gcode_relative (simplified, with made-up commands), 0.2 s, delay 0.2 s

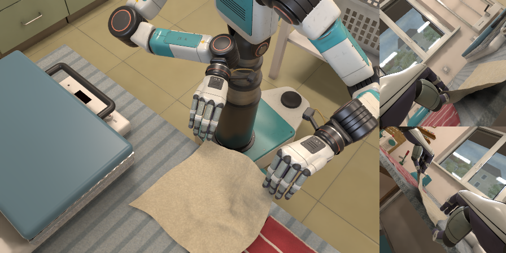R 372 269 25, 56 38 -74, 53 52 67, 48, tips 15 16 122, 21 79 123, 4 79 123, -12 79 119, -28 81 107. L 376 482 85, 68 8 -73, -73 10 -67, 0, tips 16 -39 121, 22 -52 120, 5 -45 122, -12 -48 120, -28 -49 106. Camera 716 679 792, -33 -48 -81, -82 58 0

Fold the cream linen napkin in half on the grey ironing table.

T1 G91 G1 X6.2 Y3.4 Z-9.3 A0.0 B0.0 C0.0 S48.1
